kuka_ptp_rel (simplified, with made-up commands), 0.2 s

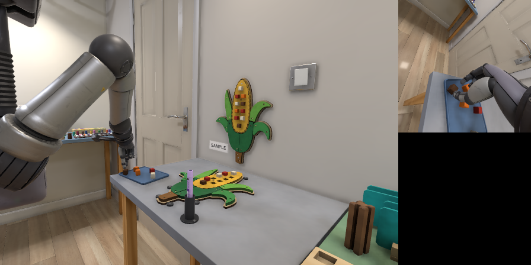R joints 143 13 49 122 -82 -19 48, 387 109 47, 0 0 -100, 58 82 0, 12, tips 12 22 104, 13 57 106, 5 36 62, -9 34 55. Torso joints 606. Base. Camera 99 -676 286, 65 75 -13, 76 -65 2

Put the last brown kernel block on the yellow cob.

PTP_REL {A1 -0.08, A2 -1.76, A3 -1.60, A4 0.44, A5 -5.36, A6 2.10, A7 5.71}
GRIP(11.6)
